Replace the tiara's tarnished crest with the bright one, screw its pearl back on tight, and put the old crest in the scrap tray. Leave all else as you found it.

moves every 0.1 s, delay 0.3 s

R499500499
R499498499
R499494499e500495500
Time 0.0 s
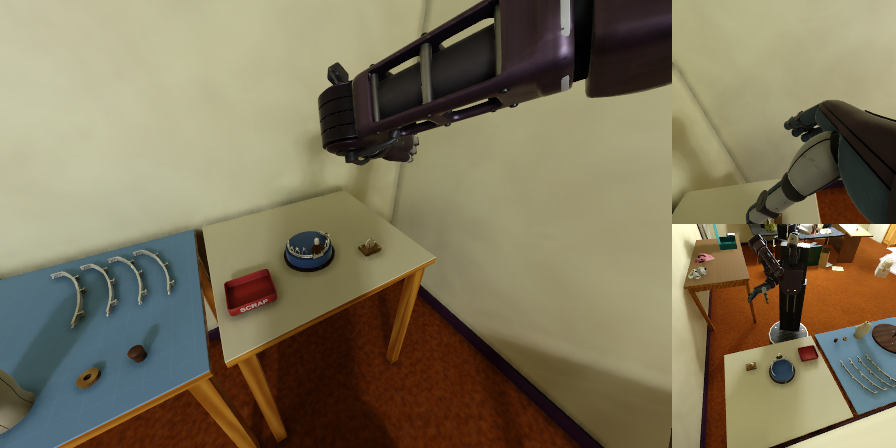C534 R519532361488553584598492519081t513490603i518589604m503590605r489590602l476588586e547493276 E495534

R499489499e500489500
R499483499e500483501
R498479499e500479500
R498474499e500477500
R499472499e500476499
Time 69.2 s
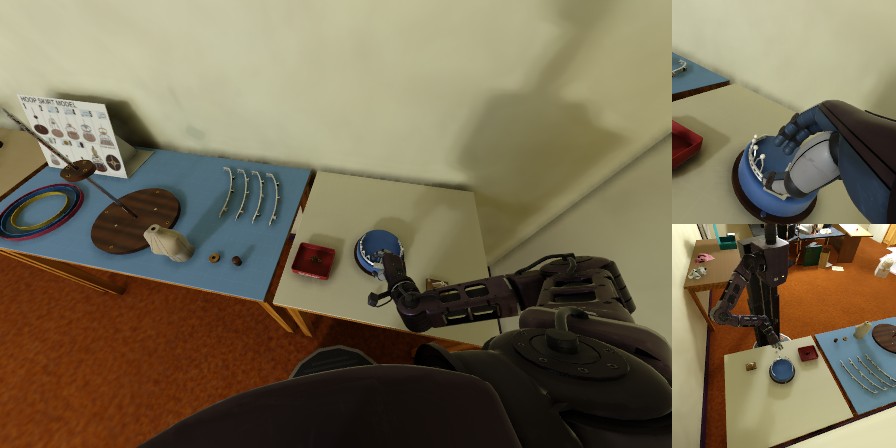C556 R529654316470588537518467593027t513519605i520559606m505559605r492534555l482533550e593589279 E490556

R556500497491502491500
R557500498491502491500
R556502499490502491500
R556507499489502491500
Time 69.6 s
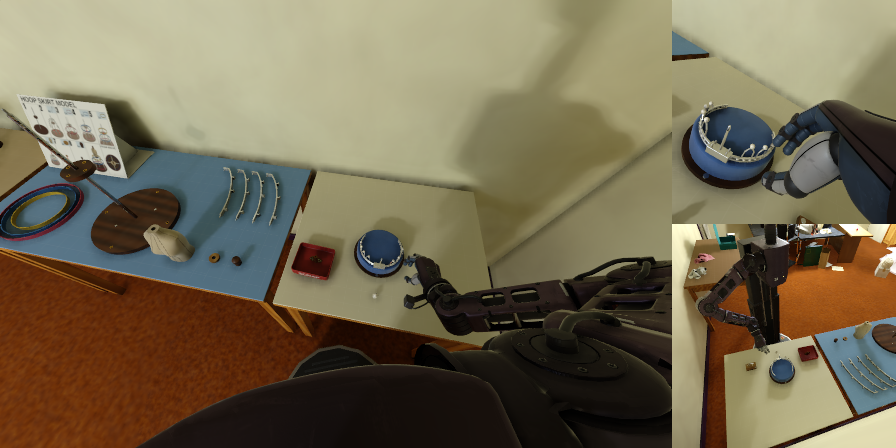C556 R549654313478593530517473595027t513519605i520559606m505559605r492534555l482533550e604575271 E490556

R547516499490502490500
R532525500491502491500
R517528500493502493500
R507523501495502495500
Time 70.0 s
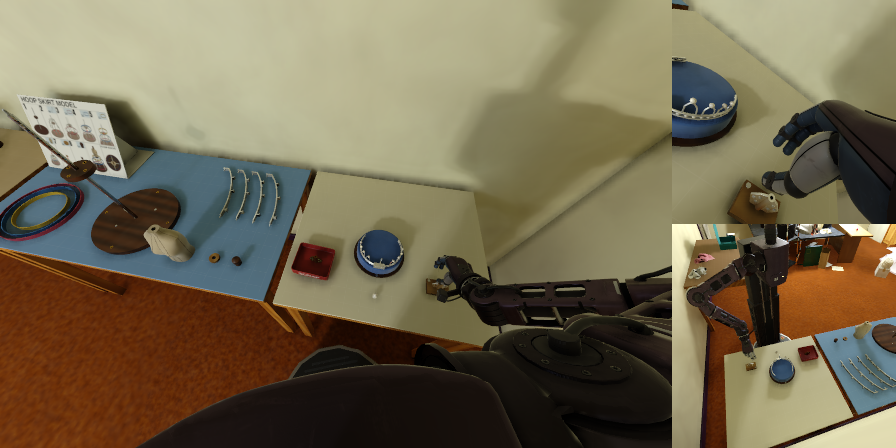C556 R574657312492598516517485597027t513519605i520559606m505559605r492534555l482533550e610564264 E490556

R501513500497501497500
R498505500
hold
hold
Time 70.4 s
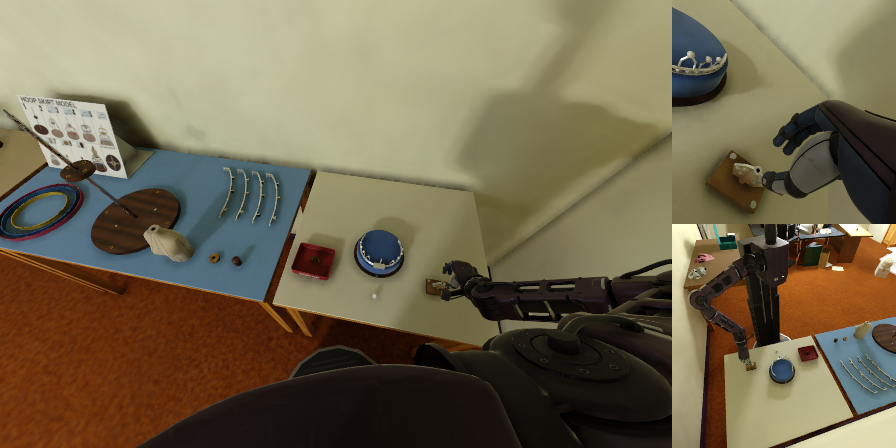C556 R581666311500600508519492598027t513519605i520559606m505559605r492534555l482533550e608567266 E490556

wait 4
R499500500
hold
hold
R499505501
R499510501
R498518501
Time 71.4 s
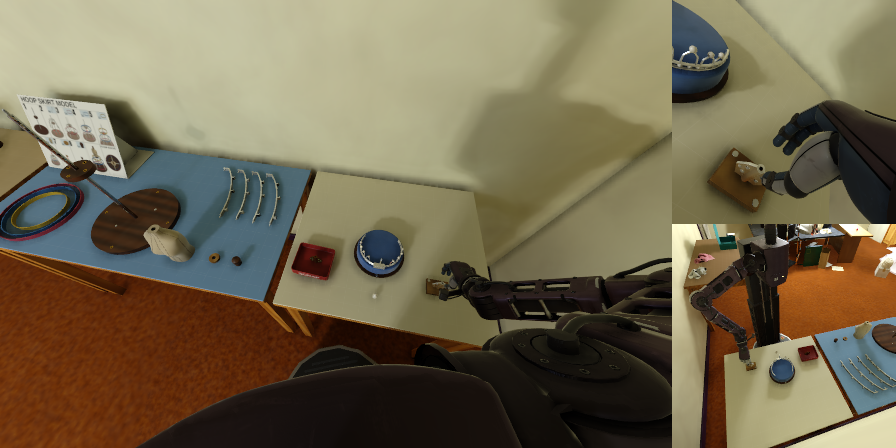C556 R581667311501600507519493598027t513519605i520559606m505559605r492534555l482533550e608568267 E490556

R499522500499500499500
R499521500e492515509
R499516500e493511508
R499508500
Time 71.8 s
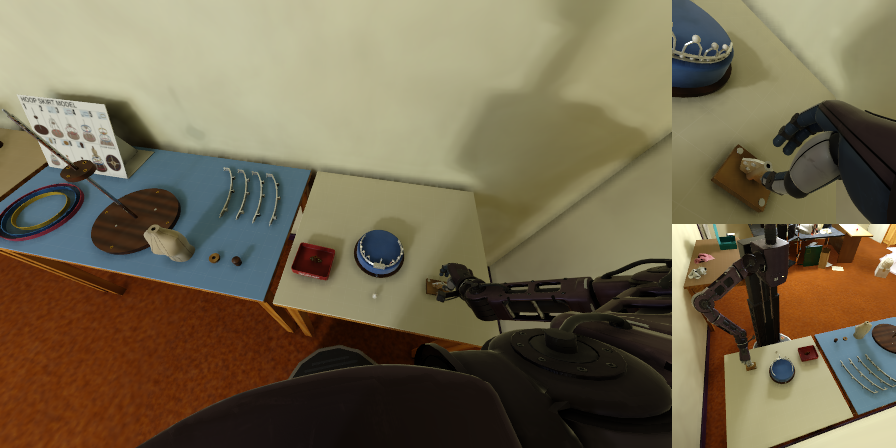C556 R581672312501600507519493598027t513519605i520559606m505559605r492534555l482533550e607571268 E490556

hold
hold
hold
Rt500506500i499494500m500495500
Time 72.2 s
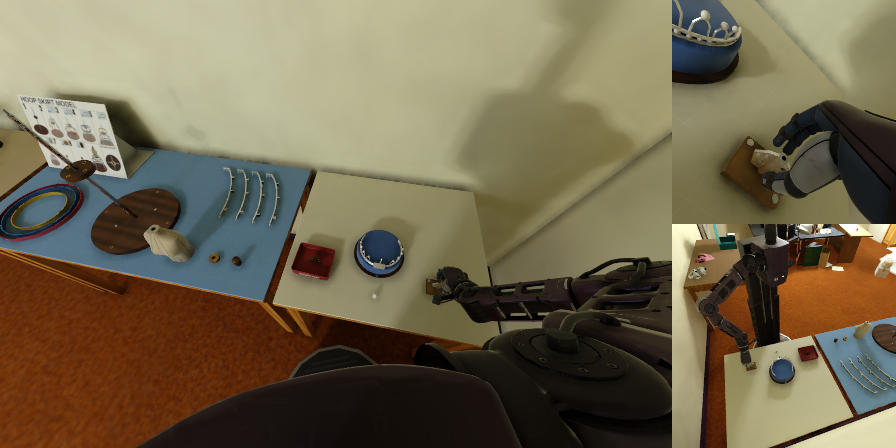C556 R581677312502600506519494598027t513519605i520559606m505559605r492534555l482533550e604576271 E490556

hold
Rt500506500i500494500
Rt500505500i500494500m500495500
Rt500505500i500494500m500495500
Rt500505500i500494500
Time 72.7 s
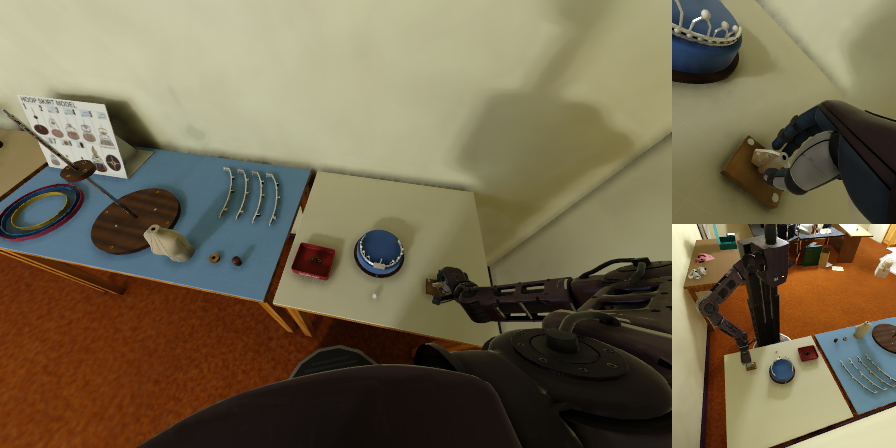C556 R581677312502600506519494598018t513524605i520554606m505555605r492534555l482533550e604576271 E490556

Rt500505500i500494500m500495500
Rt500502500i500494500m500495500
Rt500500499
Rt500504499m501500500
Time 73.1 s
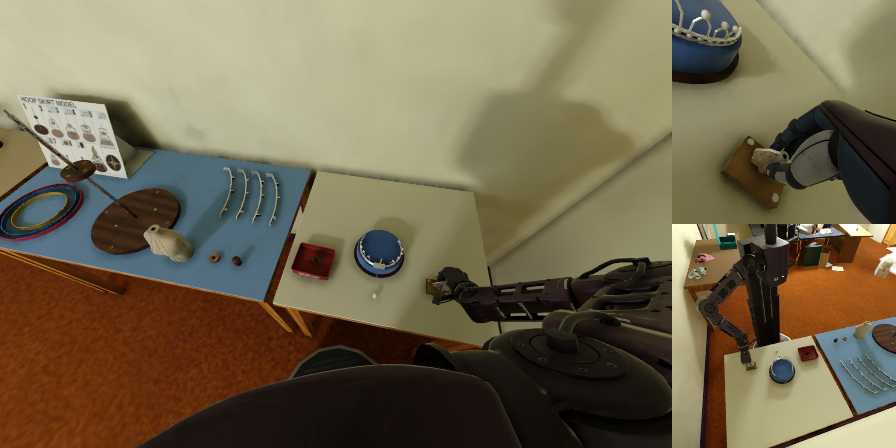C556 R581677312502600506519494598008t513529605i520548606m505550605r492534555l482533550e604576271 E490556

Rt501510497i499496498m500499499
Rt501516495i498495497m500497497r500500497l500500498
R499499500i498494497m499494497
R500496500t501511497i499495498m500495498
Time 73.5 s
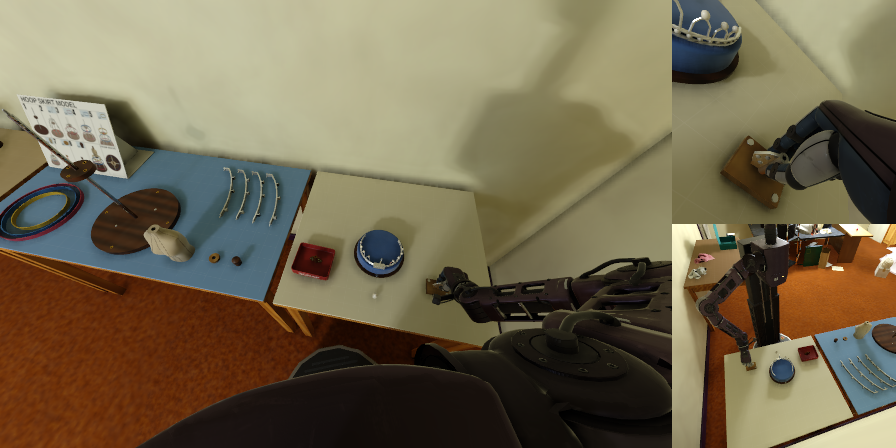C556 R581677312502600506519493598005t512528605i520544606m505547606r492534555l482533550e604576271 E490556

R500491501r500500498l501500498
R500485501t502510497r500500498
R499480500m500494497r500500498l501500498
R499482500
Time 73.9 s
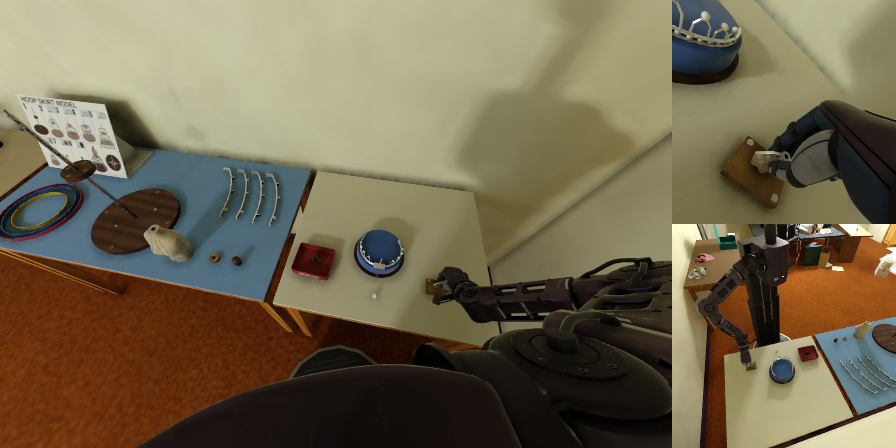C556 R581677311502600506519494598003t512531604i520545606m505548605r492534553l482533548e604576271 E490556

R499486500t502511496r500500498l500500498
hold
R499497500i498494498m499494497r500500498
Rt501512496r499501498l500501499
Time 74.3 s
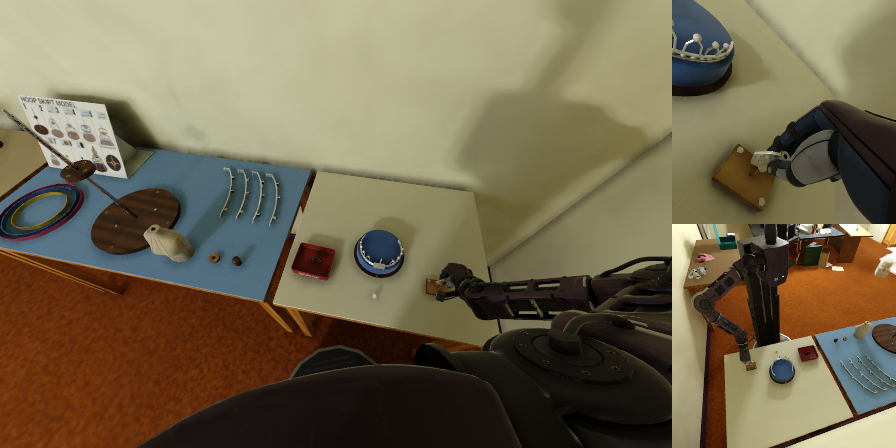C556 R581670312502600506519494598003t513531605i521545606m506548605r492534551l483533546e606571269 E490556

Rm499493497
Rt502512496l500501499
R499497499
R499492499500501500500
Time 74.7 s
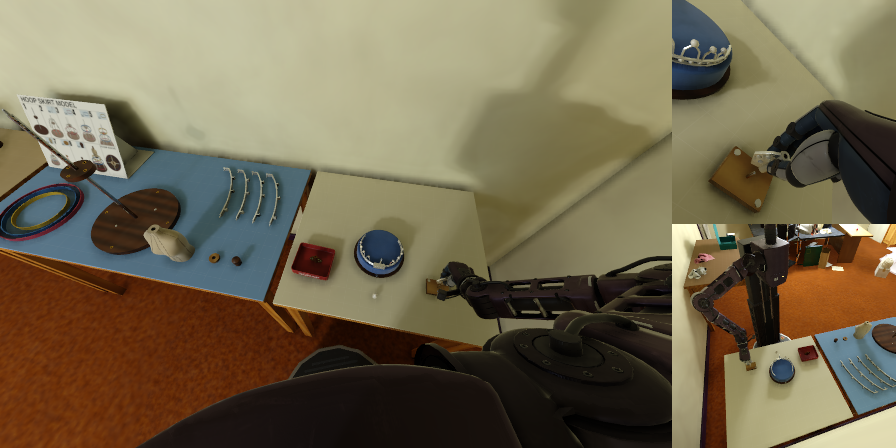C556 R581669312502600506519493598003t513531605i521545606m505548605r492534548l482533544e607570268 E490556

R499482500501502500500t501511497m500494497r500501499l500501499
R498471501501503500500
R490462503500504499500t501510497i498495498
R477459506500506499500t502511496
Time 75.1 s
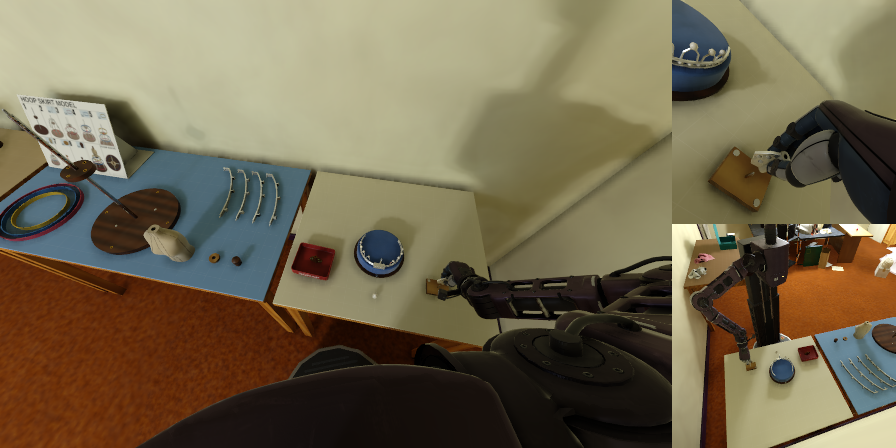C556 R581668312502600506519494598003t513531605i521545606m505548605r491535548l482534543e607569267 E490556

R462466510500506499500r500501500
R451479514501506499500
R445491516500506499500
R442498517500506499500e474533541
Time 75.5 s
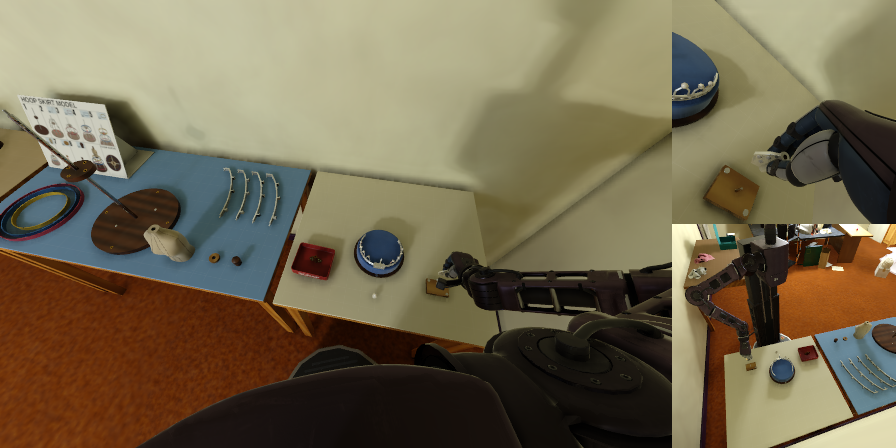C556 R578655313503600507524493597003t513531605i520544606m506547605r491536547l482535543e609562265 E490556

R449500514500504500500e471523543
R464501509500502500500e474506541
R475502503500501501500e474487544
R478503500499501502500e463472556
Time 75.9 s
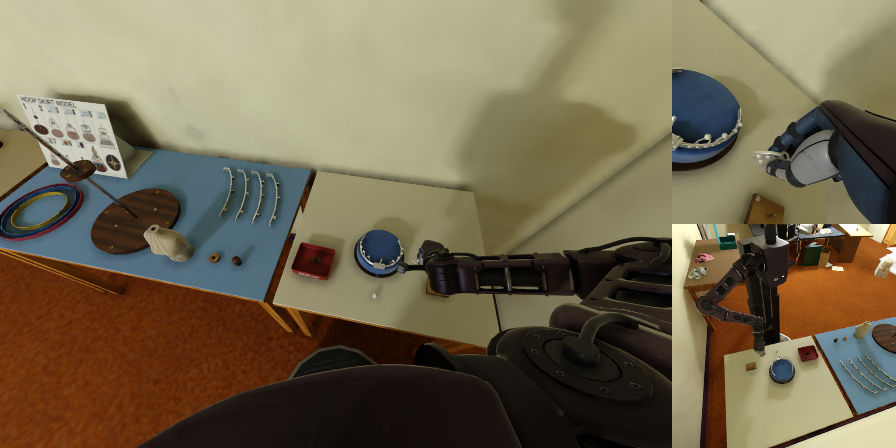C556 R556649319505600507533492594003t513531605i520545606m506547605r492536547l482535543e603571275 E490556

R489498504500502499500e456460558
R495496508e461465544
R494496507501502498500e470480527
R489499503e479493516
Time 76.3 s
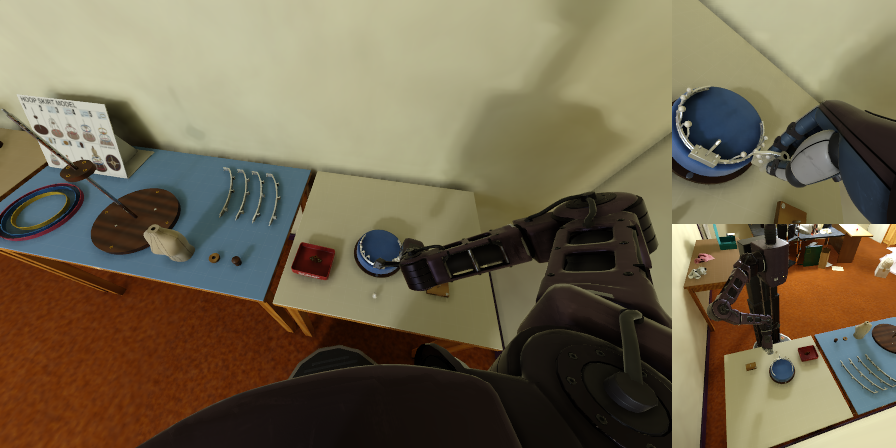C556 R545650320502600506534493594003t513531605i520545606m506547605r492536547l482535543e591569294 E490556

R486499503499501500500e481496513
R478501507498502500500e473496517
R470502510499503500500e461497521
R473506508e465501517
